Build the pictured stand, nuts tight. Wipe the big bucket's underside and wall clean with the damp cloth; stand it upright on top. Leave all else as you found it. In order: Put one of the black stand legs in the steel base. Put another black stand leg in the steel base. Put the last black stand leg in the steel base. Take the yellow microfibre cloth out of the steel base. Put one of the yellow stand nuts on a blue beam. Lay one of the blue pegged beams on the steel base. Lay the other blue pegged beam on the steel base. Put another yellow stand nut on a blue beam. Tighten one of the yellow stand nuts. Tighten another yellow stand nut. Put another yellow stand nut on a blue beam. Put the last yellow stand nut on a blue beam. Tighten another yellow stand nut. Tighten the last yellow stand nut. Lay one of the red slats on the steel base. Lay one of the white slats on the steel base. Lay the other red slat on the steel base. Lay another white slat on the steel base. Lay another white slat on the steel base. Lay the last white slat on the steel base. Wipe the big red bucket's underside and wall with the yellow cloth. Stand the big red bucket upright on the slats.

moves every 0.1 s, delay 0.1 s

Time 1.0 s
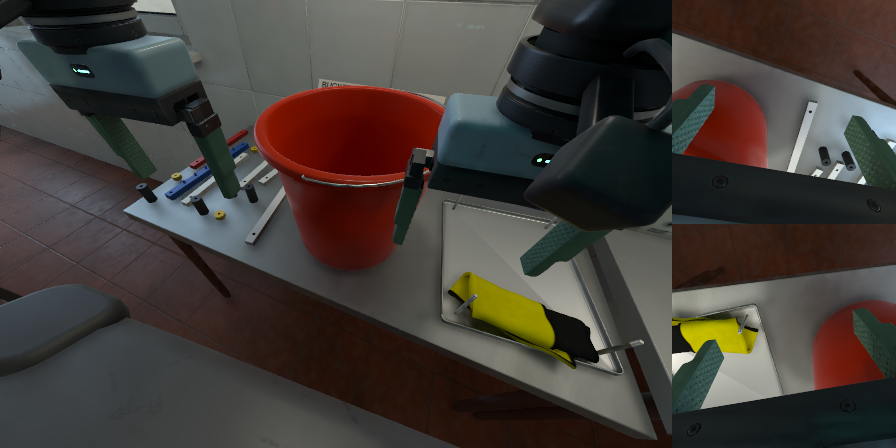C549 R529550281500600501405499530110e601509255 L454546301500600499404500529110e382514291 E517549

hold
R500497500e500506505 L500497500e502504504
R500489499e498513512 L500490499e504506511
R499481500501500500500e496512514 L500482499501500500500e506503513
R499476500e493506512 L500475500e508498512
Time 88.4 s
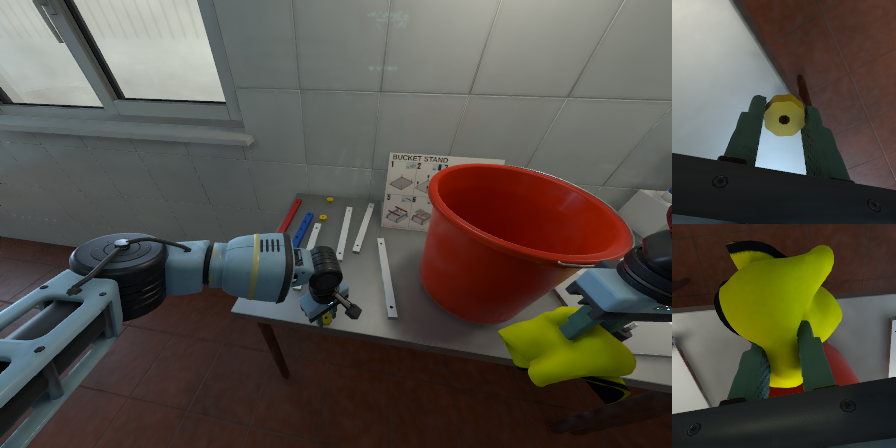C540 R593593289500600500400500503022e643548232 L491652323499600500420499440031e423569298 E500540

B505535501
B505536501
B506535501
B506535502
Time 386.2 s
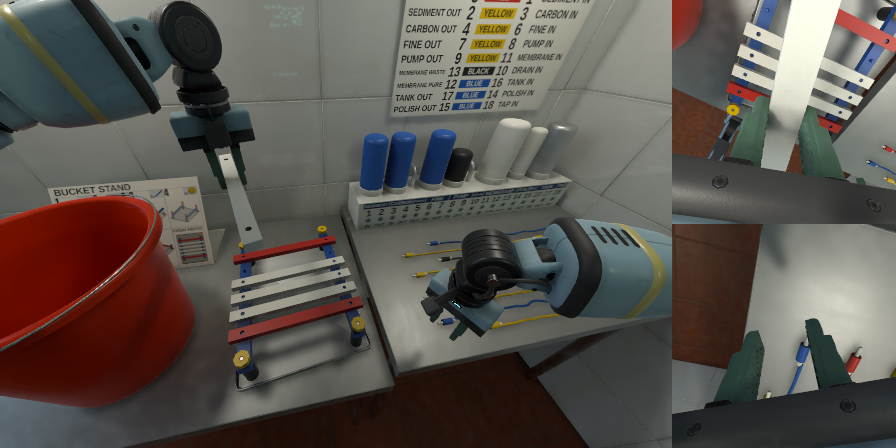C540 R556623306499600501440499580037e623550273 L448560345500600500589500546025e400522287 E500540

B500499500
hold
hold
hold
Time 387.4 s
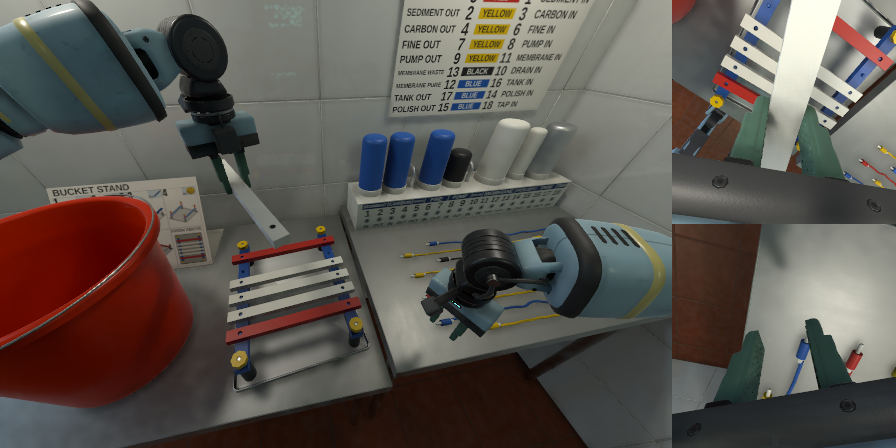C540 R556623306499600501440499580037e624550273 L449564345500600500578500563025e400523288 E500540

L503510503499481500500
L503510503499482500500e503500501
L503509502500482499500
L503508502501482499500
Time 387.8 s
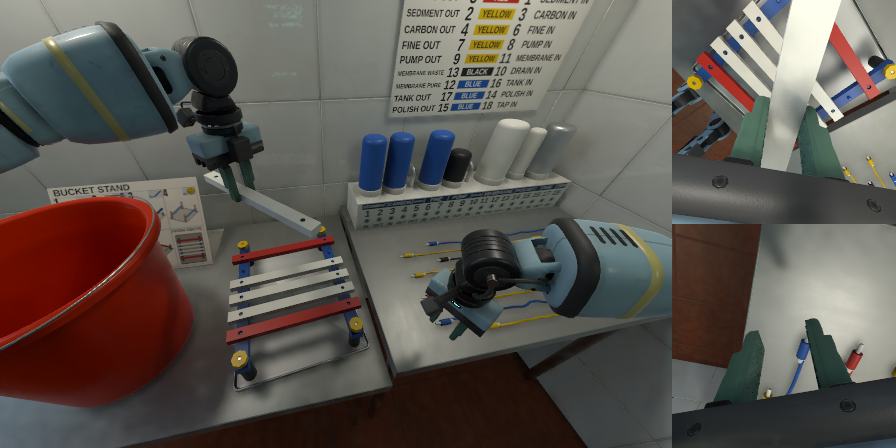C540 R556624306500600501440499580037e623551274 L450569347500600499556501583025e401525289 E500540

L503511503500482500500
L504509503500482500500
L504509502500482500500
L503510502500482500500e502501502
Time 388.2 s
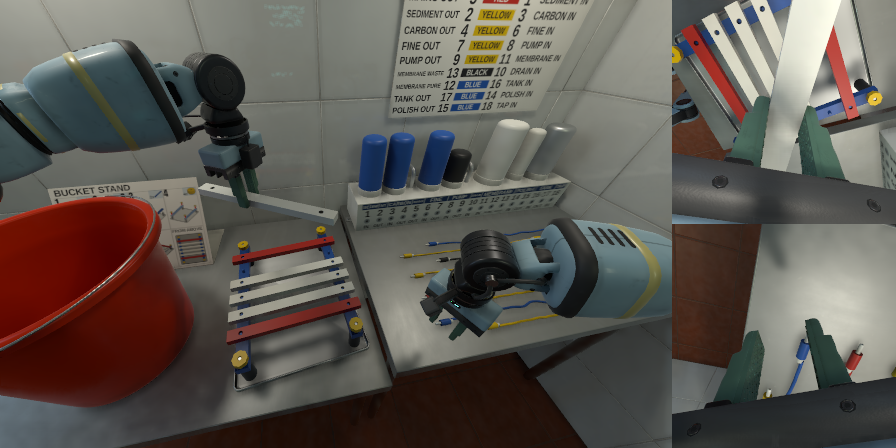C540 R556624306500600501440499580037e623551274 L452573348500600500531500595025e402526290 E500540

L502510502500482500500e502500502
L503509503500481500500e503501502
L503508503500481499500e503501502
L503510502500482499500
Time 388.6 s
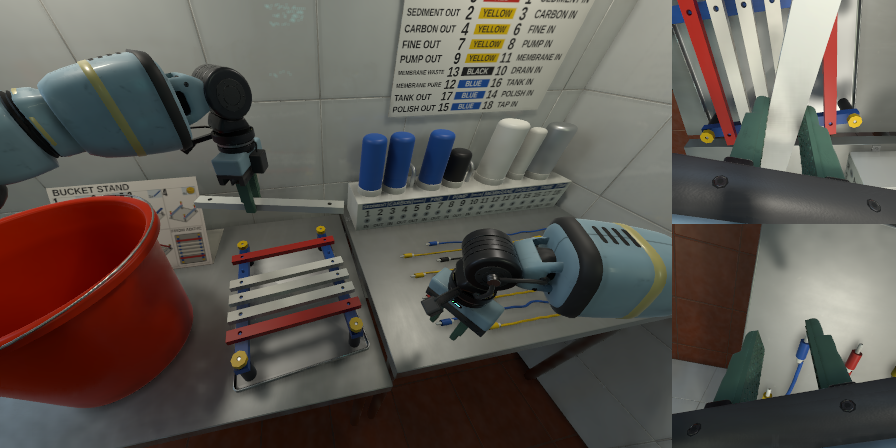C540 R556623306499600501440499580037e624550273 L453577349500600500502500600025e403526290 E500540

L503510502500482500500
L503510502499482500500
L503509503500482500500
L503509503500482500500
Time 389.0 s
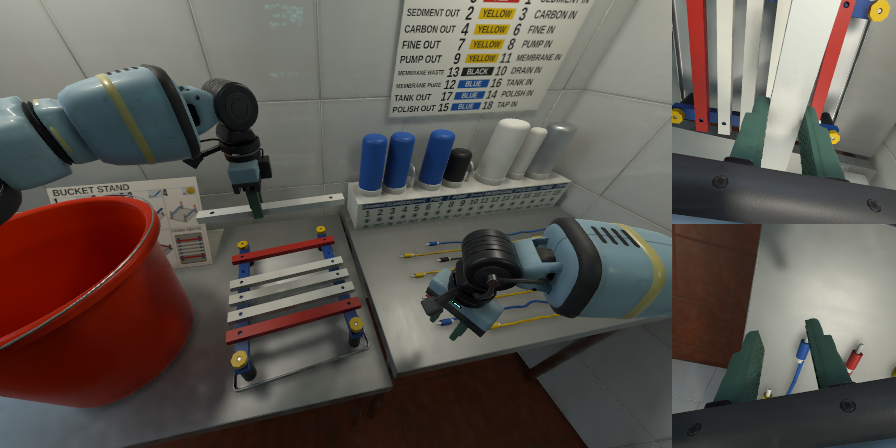C540 R556623306499600501440499580037e624550273 L454582350500600499474501597025e404528291 E500540

L503510502500482500500
L503510502500482500500e504501502
L503509503500482500500e505500502
L504509503500482499500e504501502
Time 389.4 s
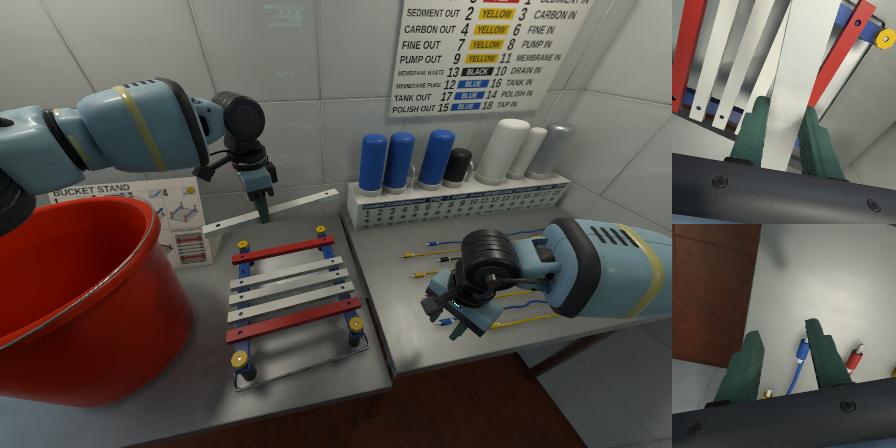C540 R556623306500600501440499580037e624551273 L456586351499600499448500586025e406530293 E500540

L503511502500481499500
L503509503501481500500
L503508503500482500500
L503509502500482500500
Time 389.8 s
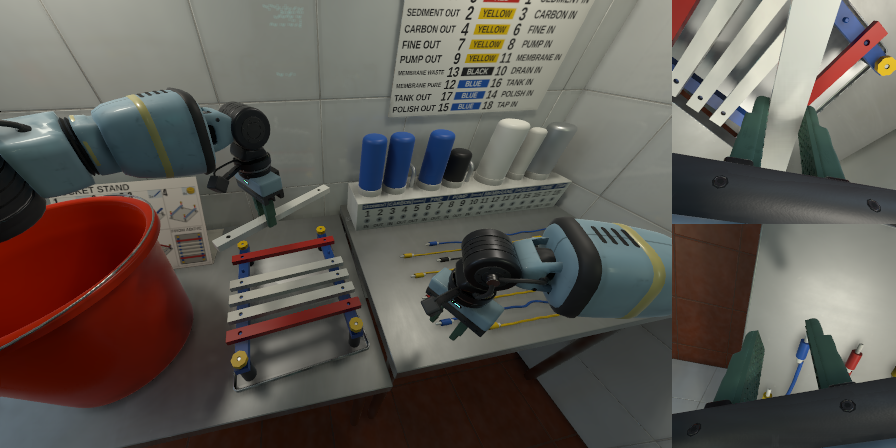C540 R556623306499600501440499580037e624550273 L457590352500600500428500569025e408530293 E500540

L503510502500482500500
L503510502500482500500
L503510503500482500500e505502502
L503509503500482500500e506500502
